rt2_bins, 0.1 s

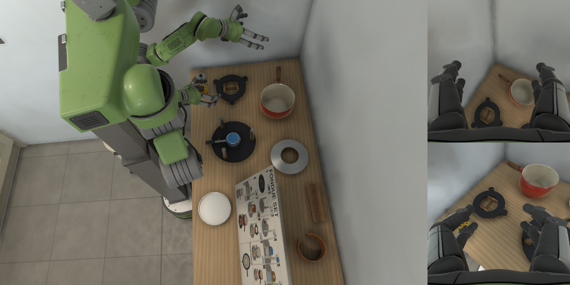R 239 128 944, 73 33 -60, 41 -91 1, 84, tips 19 -50 146, 18 50 147, -18 50 147, -18 -50 146. L 457 200 1162, 79 21 -58, 26 -96 0, 126, tips 18 74 147, 18 -74 147, -18 -74 147, -18 74 147. Base. Camera 207 -603 2040, -1 40 -91, 96 -24 -11

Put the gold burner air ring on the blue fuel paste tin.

0 121 146 121 129 126 141 84 128 128 128 128 128 128 128 128 128 128 128 128 128 128 128 128 128 128 0 128 128 128 128 128 128 128 128 128 128 128 128 128 128 128
